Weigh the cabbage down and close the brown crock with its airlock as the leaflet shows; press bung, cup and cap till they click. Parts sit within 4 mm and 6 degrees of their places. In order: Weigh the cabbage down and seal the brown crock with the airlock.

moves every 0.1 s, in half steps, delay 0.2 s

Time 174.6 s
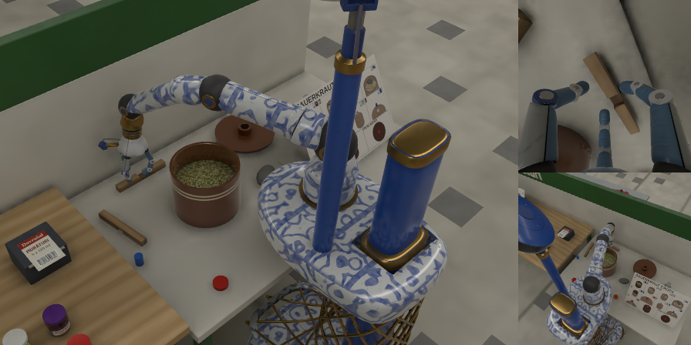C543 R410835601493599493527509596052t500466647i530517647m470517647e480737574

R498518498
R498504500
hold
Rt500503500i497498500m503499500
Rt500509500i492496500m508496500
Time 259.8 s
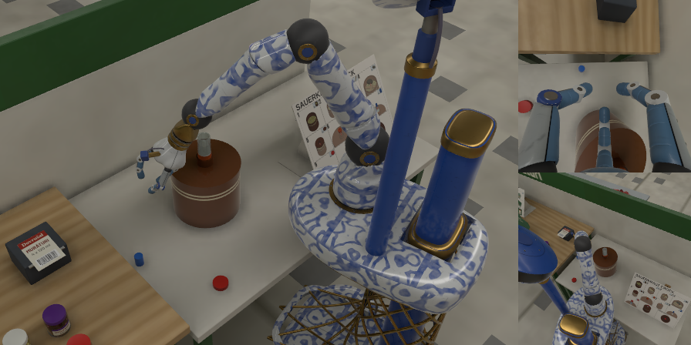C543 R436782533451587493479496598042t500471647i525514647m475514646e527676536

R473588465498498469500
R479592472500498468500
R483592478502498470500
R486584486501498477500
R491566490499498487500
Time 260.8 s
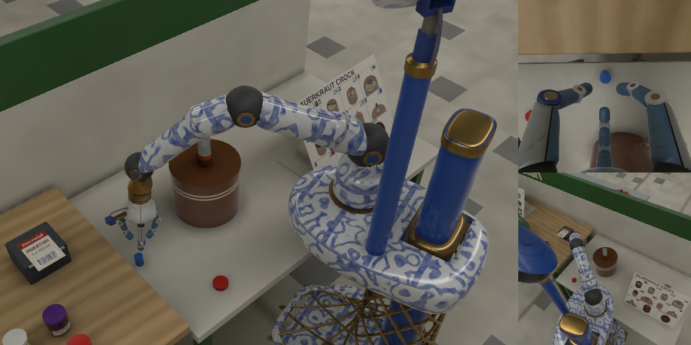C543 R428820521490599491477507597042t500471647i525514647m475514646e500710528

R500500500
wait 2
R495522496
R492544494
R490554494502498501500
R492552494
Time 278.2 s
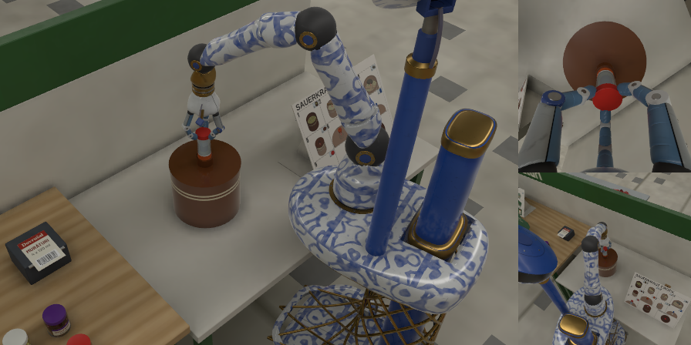C543 R471773579498600504415496553037t500478645i525515646m477515646e537670548

R500516500
R499520502500500500500
Rt500533479i458475467m541475467
hold
hold
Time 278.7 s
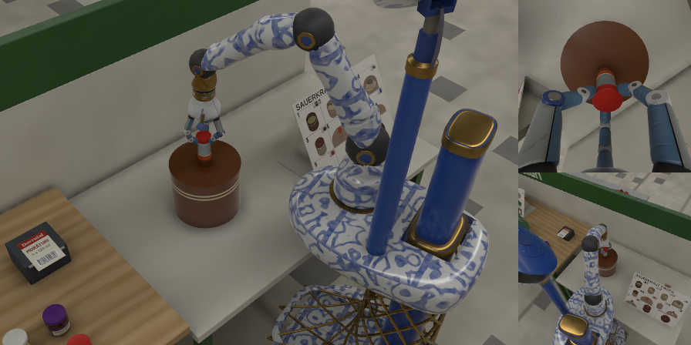C543 R471775578497600505415495553036t500478645i525515645m477515645e536671548

hold
R499512502
R499506502
R499500502
R499494502
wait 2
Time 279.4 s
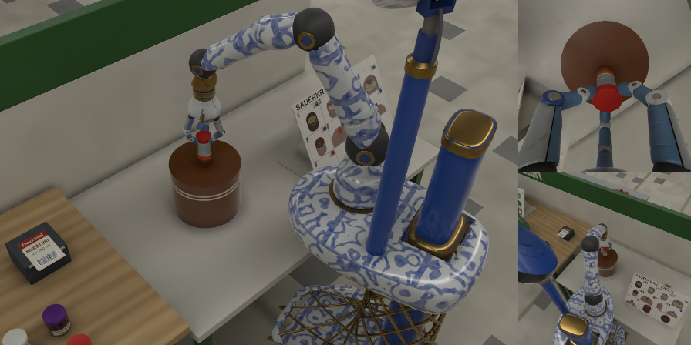C543 R470775578498600504415496553036t500478645i525515645m476514645e537671548

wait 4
R502500501t500526486i465480478m533480478
Rt500510496i487492495m513492495
Rt500499500i500500501m500500501
Rt500499500i501500500m499500500
Rt500499500i501500500m499500500
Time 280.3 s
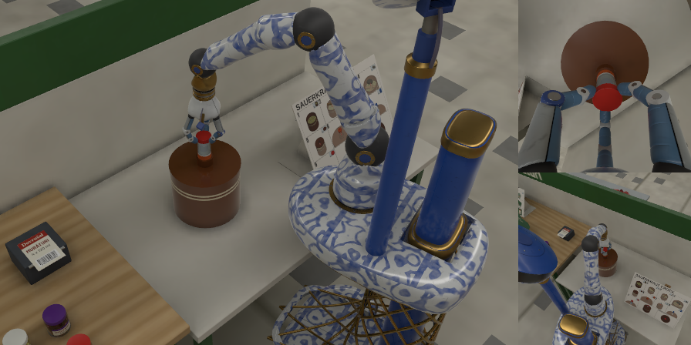C543 R470775579497600504415495553040t500476645i527516646m475515647e537670548

Rt500499499i501500499m499500499
Rt500493500i503502499m495502499
R500500500t500489501i505503500m494503500
hold
Rt500495501i501501501m498501501
R500496500t500496501i502501501m497501501
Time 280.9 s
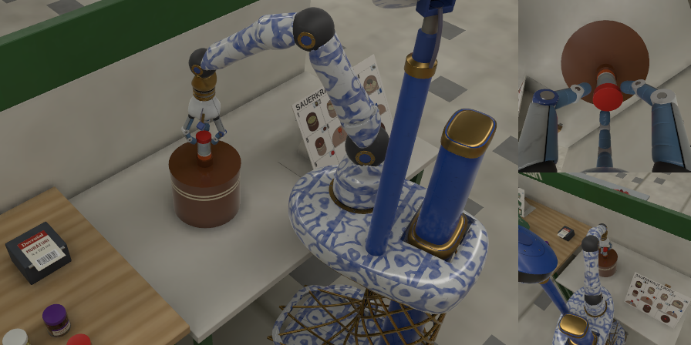C543 R471775579498600504415496553055t500466646i532518646m470518646e537670548

R500480500t500491500i506504500m492504500
R500458500t500488500i509505500m490505500
R500438500498500499500t500491500
R500426500494500498500
R500424500495500496500
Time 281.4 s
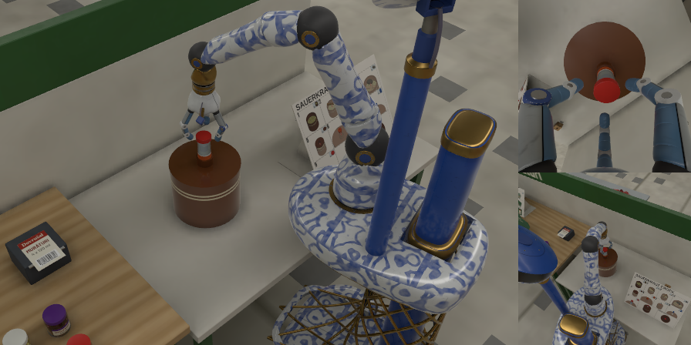C543 R470766579497600504415496553076t500453646i540523647m460523647e540669547

R500428500495500496500m499501500
R500444500
R499462502
R500482500498500499500
R500494500
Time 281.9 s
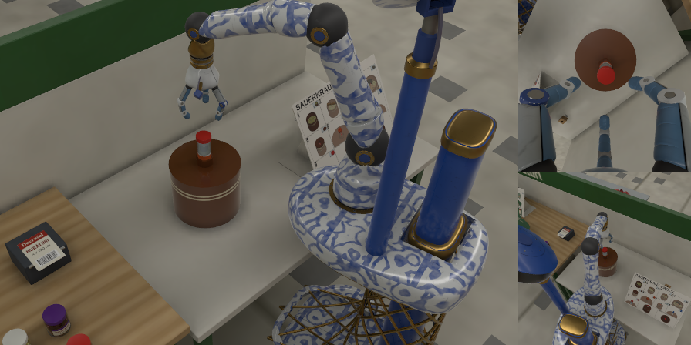C543 R471749579499600501415499553079t500452646i541524647m459524647e544667547

hold
hold
hold
hold
hold
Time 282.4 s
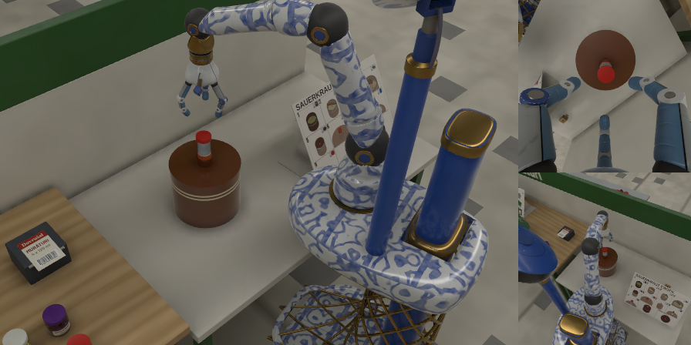C543 R470748579499600500415500553079t500452646i541524647m459524647e544667547

hold
hold
hold
hold
hold
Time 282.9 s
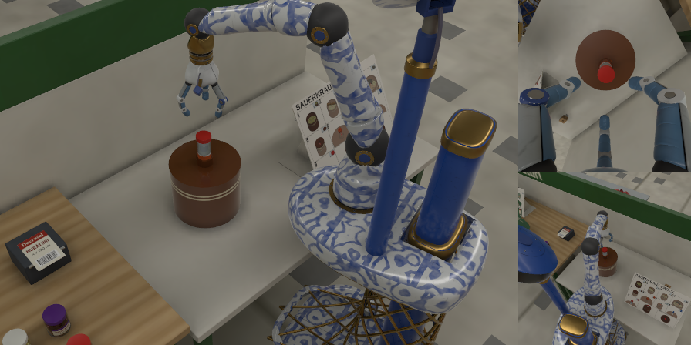C543 R470749579500600500415500553079t500452646i541524647m459524647e544667547

done
